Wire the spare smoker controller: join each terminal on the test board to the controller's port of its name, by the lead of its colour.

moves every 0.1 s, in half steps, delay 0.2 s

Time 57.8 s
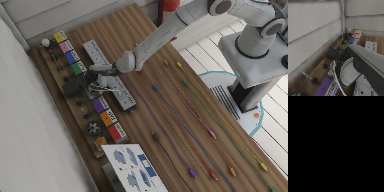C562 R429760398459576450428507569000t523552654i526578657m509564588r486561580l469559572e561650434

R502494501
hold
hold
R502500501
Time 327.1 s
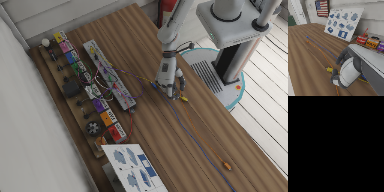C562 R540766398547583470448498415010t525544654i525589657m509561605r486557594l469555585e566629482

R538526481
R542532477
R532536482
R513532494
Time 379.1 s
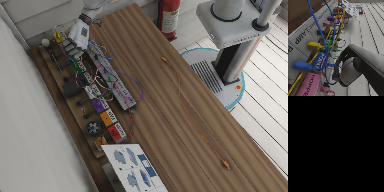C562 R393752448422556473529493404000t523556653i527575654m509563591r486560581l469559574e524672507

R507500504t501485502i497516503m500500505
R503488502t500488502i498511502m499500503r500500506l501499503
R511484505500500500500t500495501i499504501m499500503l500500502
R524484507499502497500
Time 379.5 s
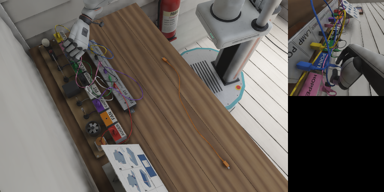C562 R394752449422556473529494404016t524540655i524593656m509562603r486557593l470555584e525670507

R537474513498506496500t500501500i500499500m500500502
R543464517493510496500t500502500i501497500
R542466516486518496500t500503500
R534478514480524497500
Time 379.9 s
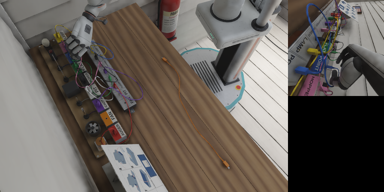C562 R400747452422557475524491403016t525540655i524593657m509561605r486557594l469556585e529659508

R529486513481530500500
R533490515486534501500
R534492516490534501500
R536494518493534500500
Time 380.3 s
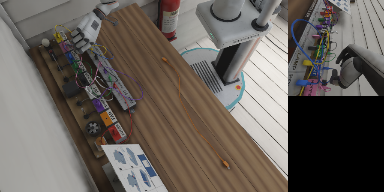C562 R408743456417554487500476403012t525543655i525591657m509562605r486557594l469556585e537647508

R537494516497536498500
R537494516499536497500
R539494517502536497500
R539496517503536495500
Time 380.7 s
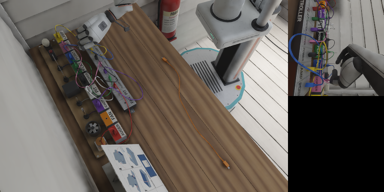C562 R416742461417556507474473407012t525543655i525591657m509562605r486557594l469556585e545638504

R539494517504536493500
R541494518505536491500
R541492518505536489500
R541494518501534487500
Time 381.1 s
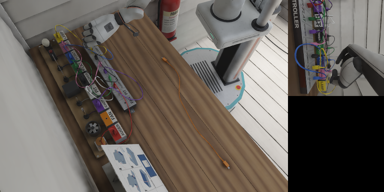C562 R424741465424559527451476416012t525543655i525591657m509562605r486557594l469556585e553631499

R540494520499532483500
R540492520497532482500
R540492520494530480500
R540494520490528478500
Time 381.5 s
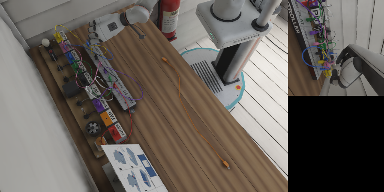C562 R435741471443570544427483433012t525543655i525591657m509562605r486557594l469556585e561627497

R537492520488526478500
R535492519485524479500
R535494519480522479500
R533492518479522480500
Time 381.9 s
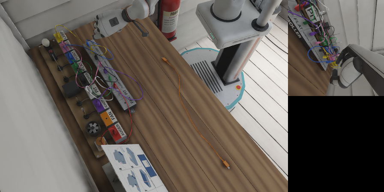C562 R443741476462581545415489448012t525543655i525591657m509562605r486557594l469556585e566623498

R531492519482518484500
R527494517486512489500
R520496513493506493500
R514498508
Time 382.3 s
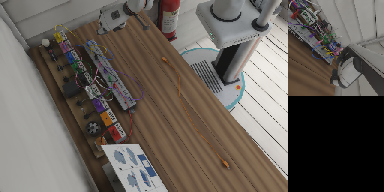C562 R452741479478591536408493461012t525543655i525591657m509562605r486557594l469556585e571620502

hold
hold
hold
hold
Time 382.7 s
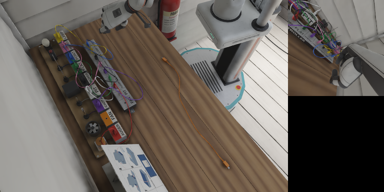C562 R453741480479591536408494461012t525543655i525591657m509562605r486557594l469556585e572619502

B500501500
B497506500
B492516500
B486528500
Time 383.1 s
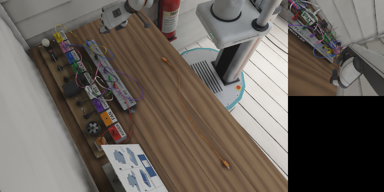C562 R453741479479591536408494461012t525543655i525591657m509562605r486557594l469556585e572619502

B481538500
B477546500
B475551500
R502498501 B473555499
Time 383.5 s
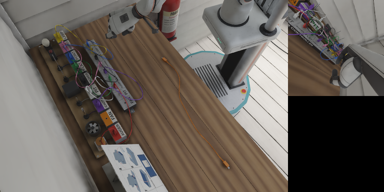C562 R468741465479591536408494461012t525543655i525591657m509562605r486557594l469556585e585619490

B473555499
B474553500
B475549500
B478544500
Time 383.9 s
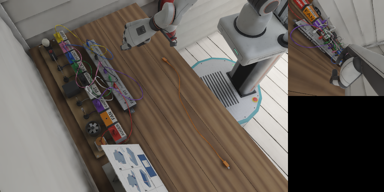C562 R488741446479591536408494461012t525543655i525591657m509562605r486557594l469556585e604619471

B483535500
B487525500
B493513500
hold
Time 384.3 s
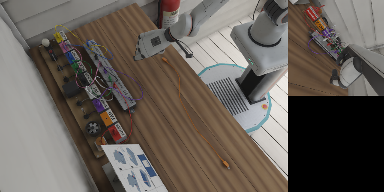C562 R499741436478590537408494461012t525543655i525591657m509562605r486557594l469556585e618619458

hold
hold
hold
hold
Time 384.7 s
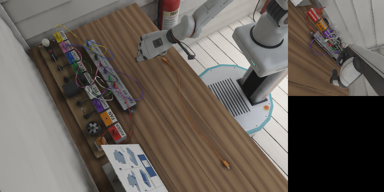C562 R499741436479591536408494461012t525543655i525591657m509562605r486557594l469556585e618619458

hold
hold
R512502507i500498500
R522510514t500499499i500498499r500500499
R537518523503498502500t500505498i501493497m500500497r500500497l501500498
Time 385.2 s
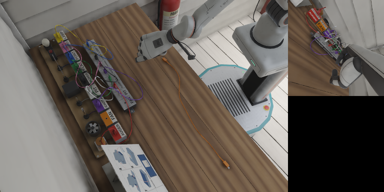C562 R500741436479591536408494461012t525543655i525591657m509562605r486557594l469556585e619619458

R549526530505496503500t500500499i500498499m500501500r499500500l501500500
R551526531509492508500t500505498i500495498m500500498r500500498l501500498
R544524527514488511500t500499501i499502501m500500502r500500501l500500501
R545530525519484514500r500500501
